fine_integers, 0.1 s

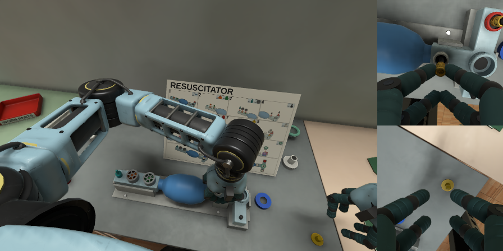R 359 -251 132, 0 0 -100, -72 -69 0, 23, tips 19 -20 131, 19 20 131, -19 20 131, -19 -20 131. L 306 27 113, 0 1 -100, 37 -93 0, 6, tips 19 12 131, 19 -11 132, -19 -6 130, -19 6 130. Base. Camera 123 31 584, 58 27 -77, 42 -91 0
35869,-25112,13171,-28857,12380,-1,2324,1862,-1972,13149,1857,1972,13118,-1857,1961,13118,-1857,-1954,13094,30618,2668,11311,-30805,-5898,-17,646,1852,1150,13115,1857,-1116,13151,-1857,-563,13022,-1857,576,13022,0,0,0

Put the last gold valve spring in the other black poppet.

35865,-25102,13173,-28874,12387,-12,2333,1862,-1979,13146,1857,1982,13112,-1857,1970,13113,-1857,-1965,13089,30621,2653,9926,-30832,-5898,-25,0,1851,229,12763,1857,437,12472,-1857,402,12571,-1857,-390,12571,-1,4,1
